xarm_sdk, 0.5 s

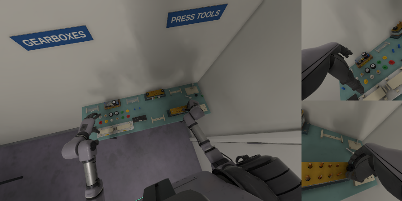R 352 -415 85, 0 1 -100, 76 -65 -1, 24, tips 14 27 125, 22 65 125, 5 66 126, -12 43 56, -28 40 50. L 435 276 231, 21 -9 -97, -94 24 -23, 96, tips 15 12 123, 26 -105 124, 5 -106 125, -16 -106 122, -40 -102 103. Base. Camera 212 -19 933, 34 -12 -93, -35 -94 0
right.set_servo_cartesian([352.5, -415.4, 84.9, -179.4, -0.3, 49.5])
right.set_gripper_position(209)
right.move_thumb(14.3, 26.8, 124.8)
right.move_index(22.1, 65.2, 125.4)
right.move_middle(5.0, 65.6, 125.9)
right.move_ring(-11.8, 42.6, 55.6)
right.move_little(-27.7, 40.0, 50.5)
left.set_servo_cartesian([435.4, 276.5, 231.3, -167.0, -1.9, -104.7])
left.set_gripper_position(850)
left.move_thumb(15.0, 12.0, 123.1)
left.move_index(25.9, -105.4, 124.4)
left.move_middle(5.0, -106.2, 125.3)
left.move_ring(-16.1, -106.4, 121.7)
left.move_little(-39.7, -102.0, 103.2)
base.move(0.0, 0.0, 0.0)

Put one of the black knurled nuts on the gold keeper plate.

right.set_servo_cartesian([353.8, -417.4, 84.1, -179.7, 0.2, -13.7])
right.set_gripper_position(71)
right.move_thumb(15.3, 29.7, 123.8)
right.move_index(22.0, 63.6, 125.1)
right.move_middle(5.0, 64.1, 125.6)
right.move_ring(-11.6, 42.2, 55.9)
right.move_little(-27.5, 40.1, 50.4)
left.set_servo_cartesian([435.7, 275.9, 231.2, -167.0, -2.0, -104.7])
base.move(-0.1, 0.0, 0.0)
